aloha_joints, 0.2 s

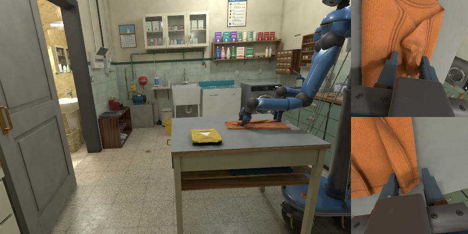R joints -54 8 95 -5 -105 25, 327 95 847, 5 -9 -100, 47 -87 10, 44. L joints 29 12 82 40 -87 3, 549 309 859, 40 -51 -76, 36 -68 64, 40. Torso joints 725. Base. Camera 249 1704 1298, 52 -81 -27, -85 -52 -5
[0.498, 0.217, 1.429, 0.691, -1.524, 0.045, 0.43, -0.950, 0.143, 1.651, -0.093, -1.835, 0.430, 0.47, 0.725, 0.000, 0.000, 0.000]

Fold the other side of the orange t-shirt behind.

[0.449, 0.216, 1.490, 0.584, -1.552, 0.113, 0.80, -0.936, 0.130, 1.669, -0.062, -1.825, 0.424, 0.47, 0.725, 0.000, 0.000, 0.000]
